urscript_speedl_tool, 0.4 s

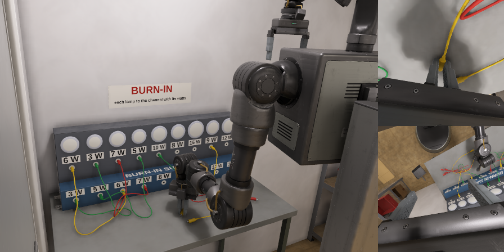R 331 78 1016, 0 100 0, -97 0 -23, 110. L 9 699 1004, -1 100 -5, 96 0 -28, 11. Base. Camera 712, 2 32 95, 100 -5 0

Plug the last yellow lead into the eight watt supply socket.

speedl(in_tool([0.000, 0.000, 0.000, 0.00, 0.00, 0.00]), a=5) # right
rq_move(0) # right
speedl(in_tool([0.028, -0.027, -0.081, 0.04, 0.00, 0.61]), a=5) # left
rq_move(255) # left
set_base([0.000, 0.000, 0.000])
